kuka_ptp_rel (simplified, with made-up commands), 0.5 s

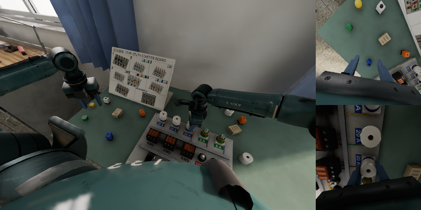R joints 86 5 -110 77 -89 69 -35, 464 20 53, 0 0 -100, 96 29 0, 39. L joints 118 102 -118 121 85 -92 -119, 302 448 171, 2 -1 -100, 65 -76 2, 52. Torso joints 422. Base. Head 25 47. Camera 101 34 549, 62 29 -73, 42 -91 0

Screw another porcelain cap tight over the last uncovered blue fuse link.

R: PTP_REL {A1 0.42, A2 0.09, A3 -0.78, A4 0.69, A5 -0.01, A6 -0.88, A7 46.84}
R: GRIP(29.4)
L: PTP_REL {A1 -0.08, A2 0.08, A3 -0.11, A4 0.05, A5 -0.12, A6 0.17, A7 -0.02}
SET_torso({t1 1.1})
